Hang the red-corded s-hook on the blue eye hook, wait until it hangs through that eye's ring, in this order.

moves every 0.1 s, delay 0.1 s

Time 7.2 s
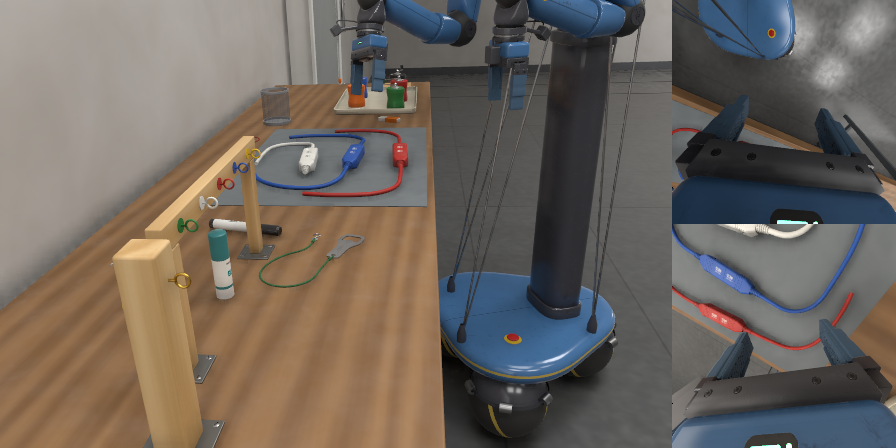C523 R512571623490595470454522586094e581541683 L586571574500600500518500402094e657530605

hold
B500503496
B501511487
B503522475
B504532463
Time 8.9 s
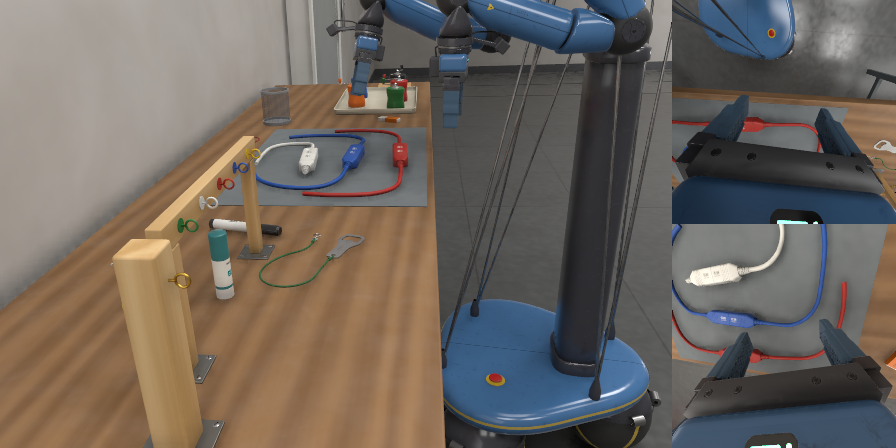C523 R506571619478595478496522598094e595541644 L551571543500600500474500404094e629530541

hold
hold
hold
hold
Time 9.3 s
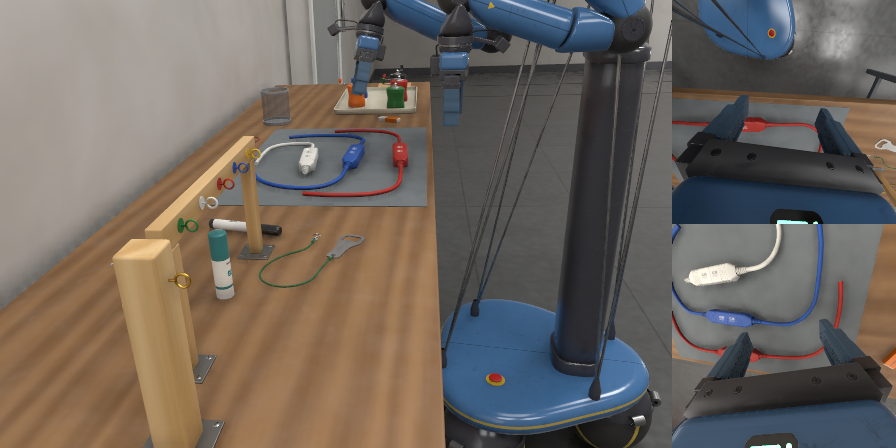C523 R507571620478595478496522597094e595541644 L552571545500600500474500404094e630530541

hold
hold
hold
hold
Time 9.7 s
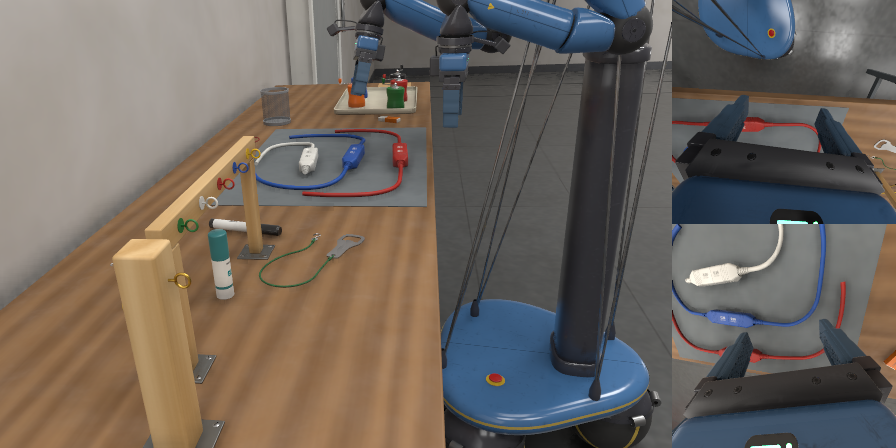C523 R507571620478595478496522597094e595541644 L552571544500600500474500404094e630530541

hold
R500505499e500505500 L500505499e500505500
R500513499e500513500 L500513499e500513500
R500520500e500519500 L500520500e500519500
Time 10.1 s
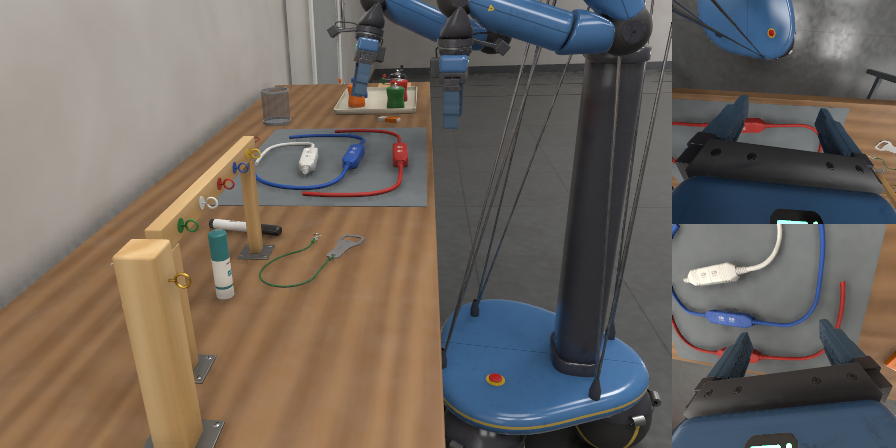C523 R507574620478595478496522597094e595543644 L552574544500600500474500404094e630533541

R500525501e501521500 L500525501e501520500
R500525501e501521500 L500524501e501520500
R500521500e500520500 L500521500e500520500
R500518499e500520500 L500519500e500520500
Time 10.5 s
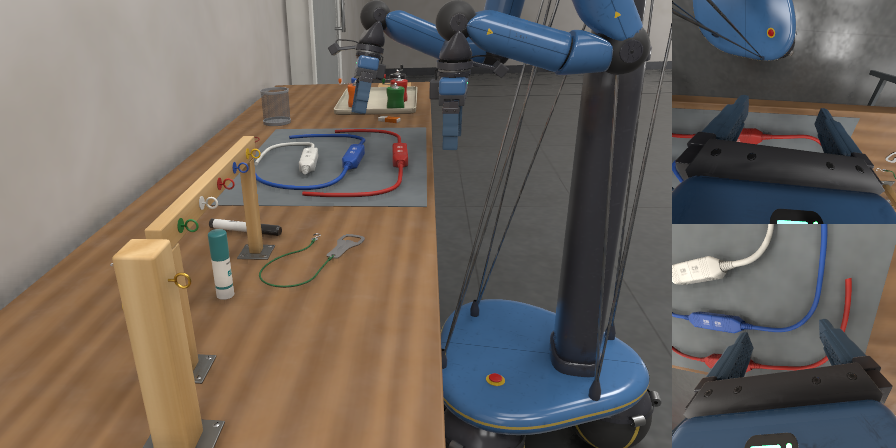C523 R507584620478595478496522597094e595553644 L552585544500600500474500404094e630542541

R500518499e500520500 L500519499e500520500
R500515500e499520500 L500515500e499521500
R500508500e498514500 L500507500e498515500
hold
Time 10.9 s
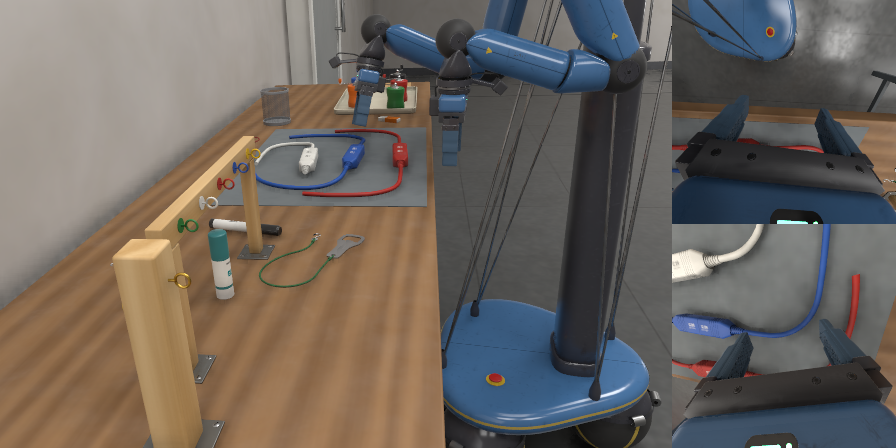C523 R507591620478595478496522597094e595561644 L552591544500600500474500404094e630550541

L500500500
hold
hold
L497501505503494499460
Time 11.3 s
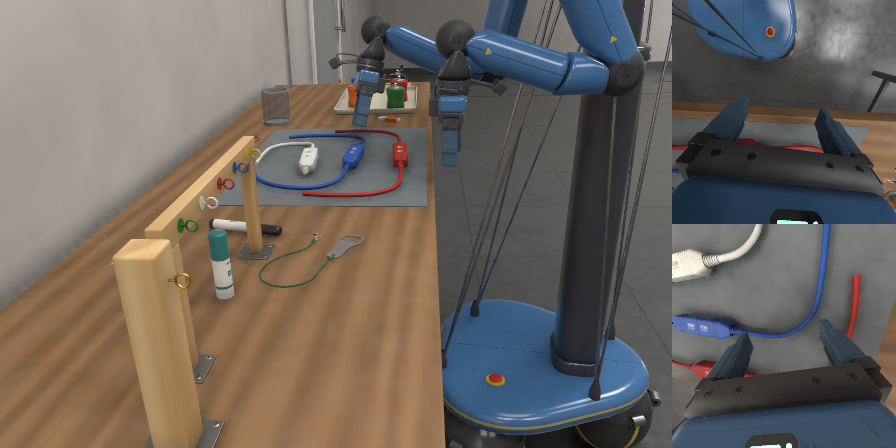C523 R507591620478595478496522597094e595561644 L552591544500600500474500404094e630550541

L492500510506487498460
L486500515508482498460
L480499519510478497500
L472499524512476496467
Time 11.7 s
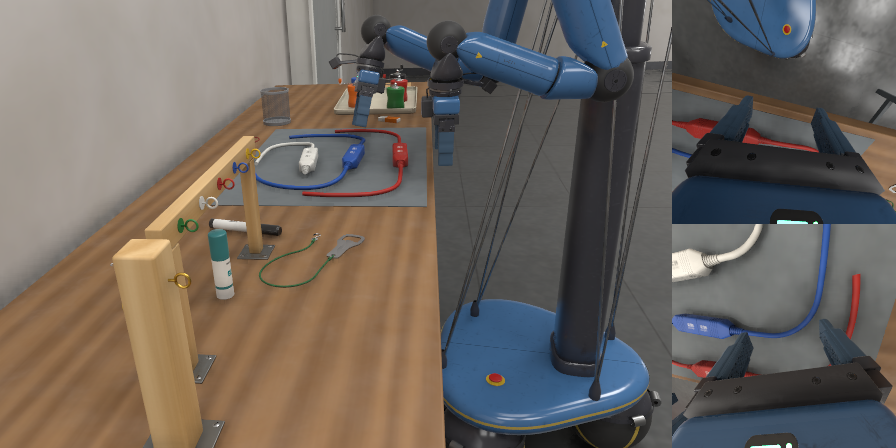C523 R507591620478595478496522597094e595561644 L546591550502599512500512401068e622554542

L466498527514475496500
L461497529514475495500
L458495531513476494500
L456493532512478494500
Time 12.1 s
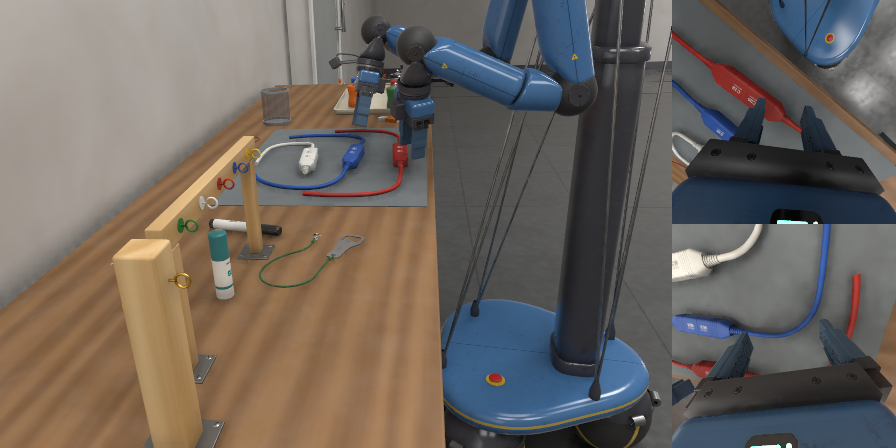C523 R507591620478595478496522597094e595561644 L528590563500595532538530413050e604560542

L456492531511480494500
L456492531511481493500
L457493532511482493500
L457494533511482493500
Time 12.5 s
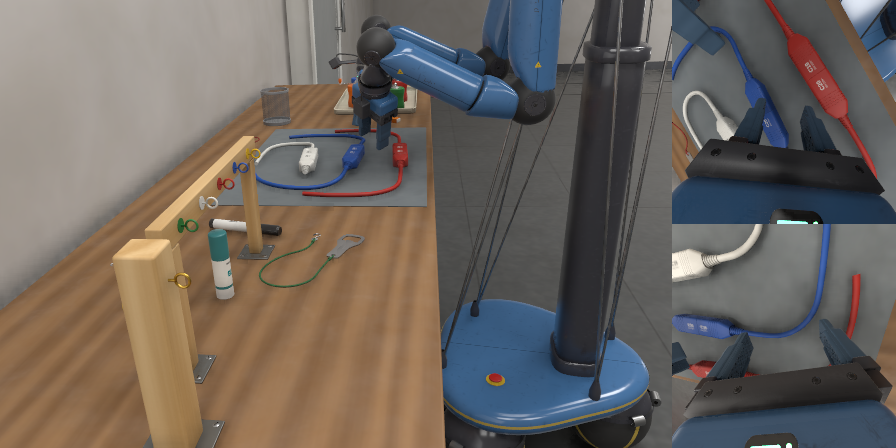C523 R507591620478595478496522597094e595561644 L508587576498588547565537434050e584562543

L457495533510482493500
L456496532510483492500
L456497532510483492500
L456498533510483493500
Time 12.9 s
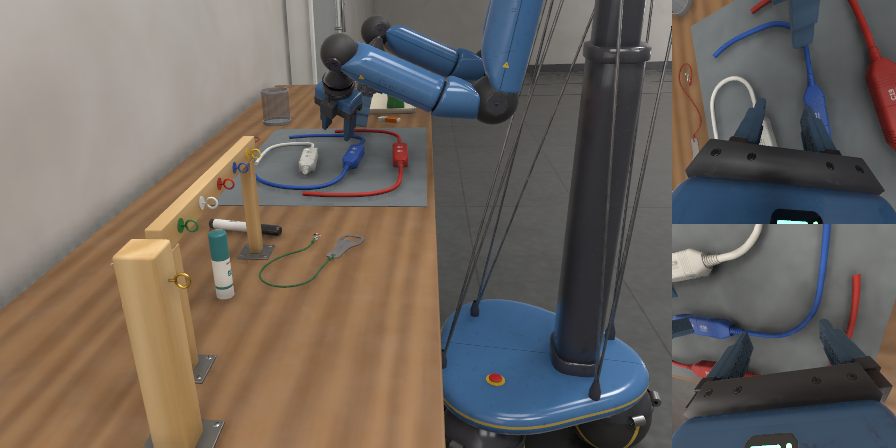C523 R507591620478595478496522597094e595561644 L489585590495580559584535460050e568561545

L457498533510483493500
L457499532510483492500
L457500532510483492500
L456502532509483492500
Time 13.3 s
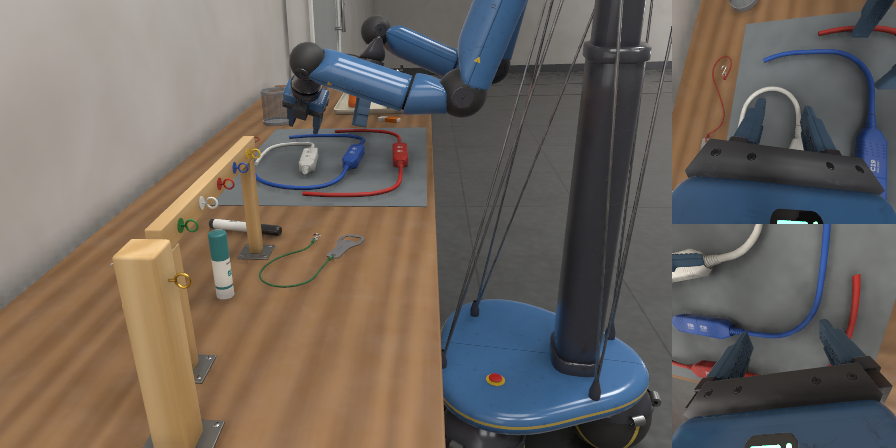C523 R507591620478595478496522597094e595561644 L469584605488571569595528488050e553557549

L456503532509482492500
L457505532510482492500
L458507531510482491500
L462507528509482492500
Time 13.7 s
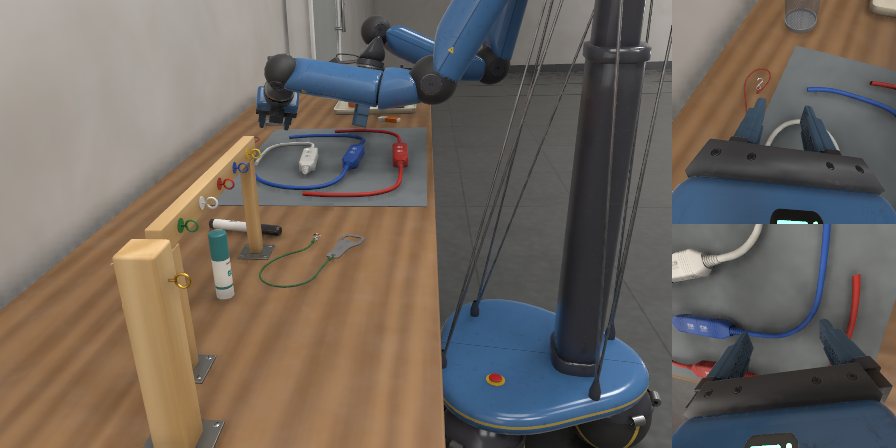C523 R507591620478595478496522597094e595561644 L449587619478563575598513518050e539550554

L467507525508483493500
L475506519506486494500
L483505513505490496500
L491503507503494498500
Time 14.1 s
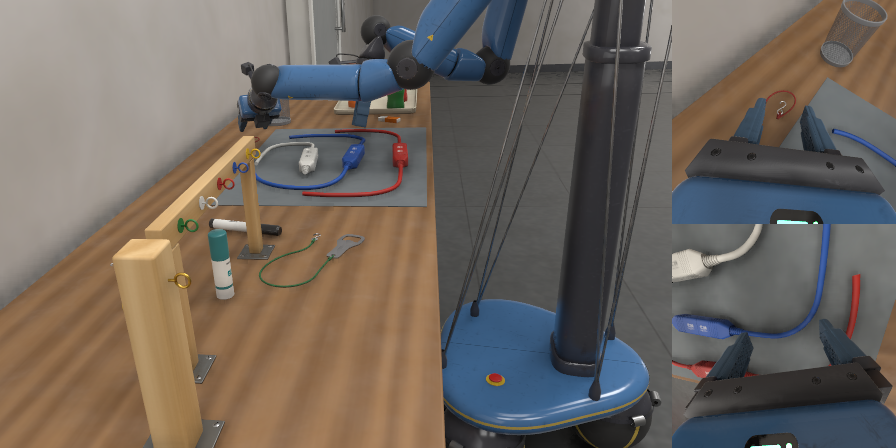C523 R507591620478595478496522597094e595561644 L437589627469557576592500538050e531544559

hold
hold
hold
L501505499499500500470
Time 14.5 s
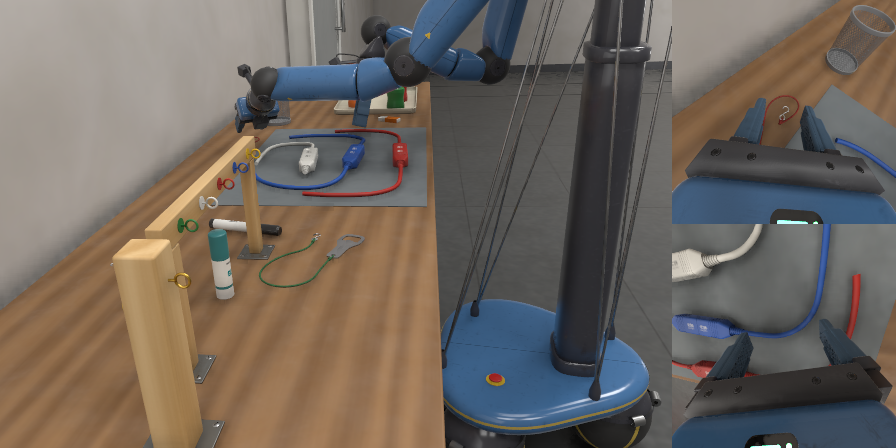C523 R507591620478595478496522597094e595561644 L437589628467557575592500540050e531544560

L501511499
L500513500
L499513501
L499511502
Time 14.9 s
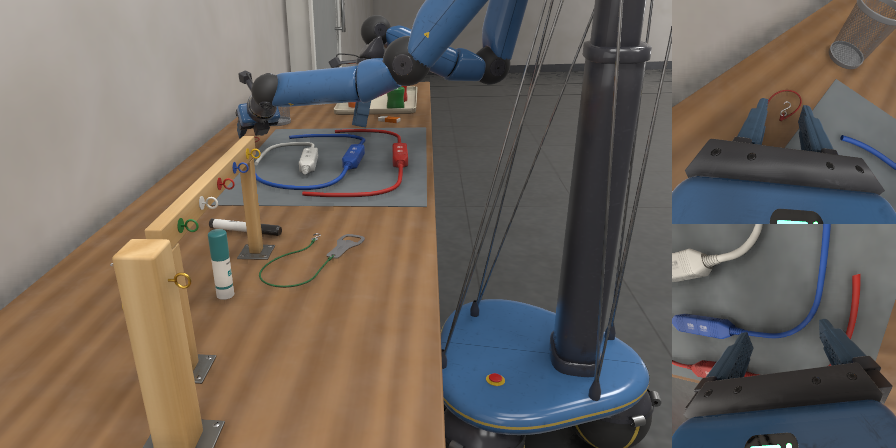C523 R507591620478595478496522597094e595561644 L437595628467558575592500540030e530543560

L500510502
L500507502
L500504502
L500502501
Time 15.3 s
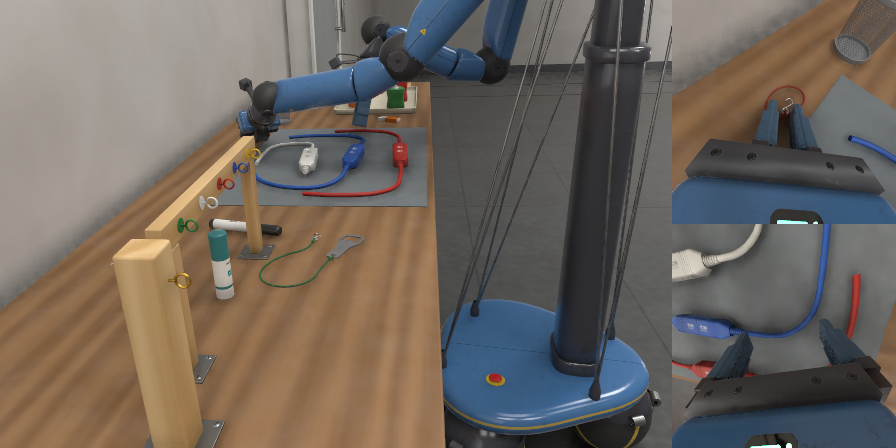C523 R507591620478595478496522597094e595561644 L436598629467558575592500540020e528541561

L500501500
L500500500500500500480
hold
hold
hold
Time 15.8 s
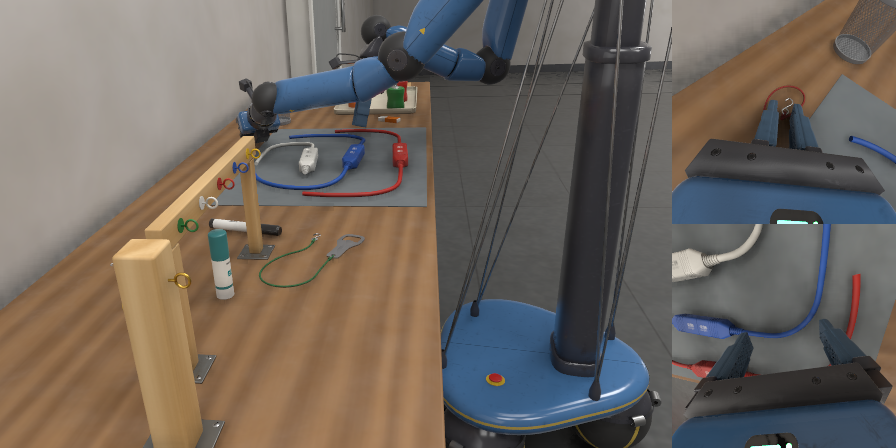C523 R507591620478595478496522597094e595561644 L436598629467558575592500540011e528541561

hold
hold
hold
hold
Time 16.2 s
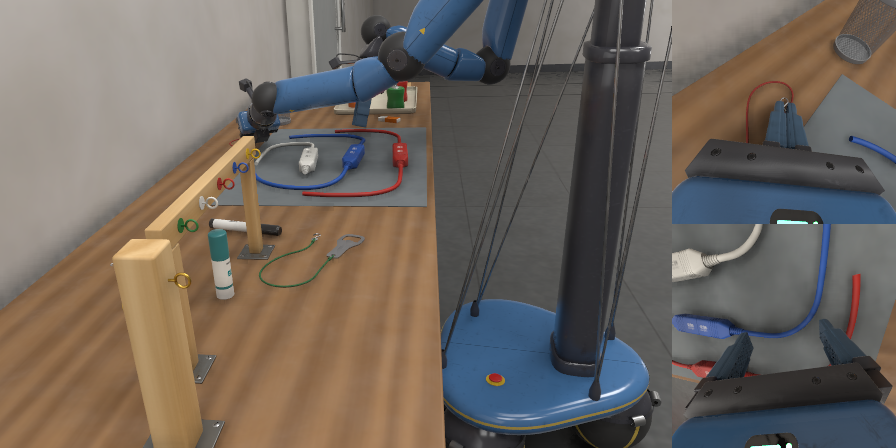C523 R507591620478595478496522597094e595561644 L436598629467558575592500540004e528541561

L498494493
L497486485
L496479478
L495474473
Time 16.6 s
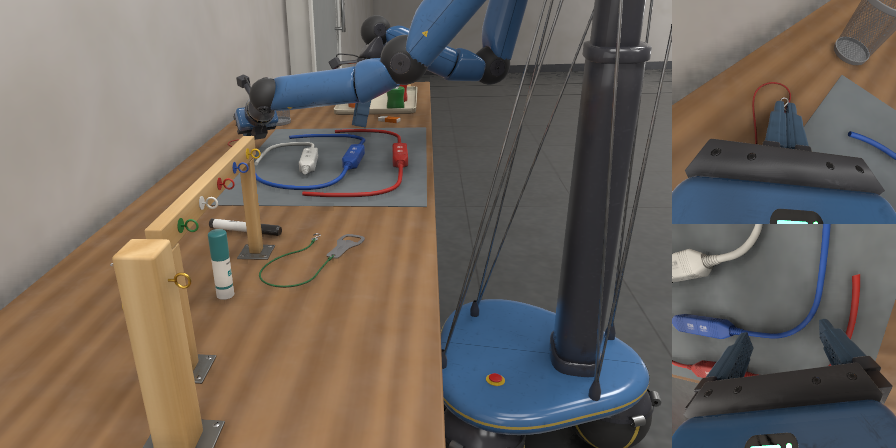C523 R507591620478595478496522597094e595561644 L435593623467558575592500540004e530543558

L494473470
L494473469
L495473468500501500500
L495474467
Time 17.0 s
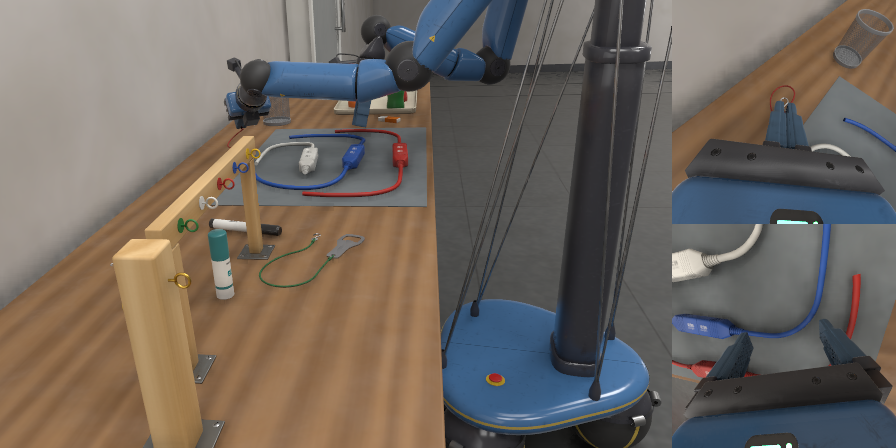C523 R507591620478595478496522597094e595561644 L433581609467558575592500540004e531545552

L495475466
L495476465
L495477464500499501500
L496477464501499501500
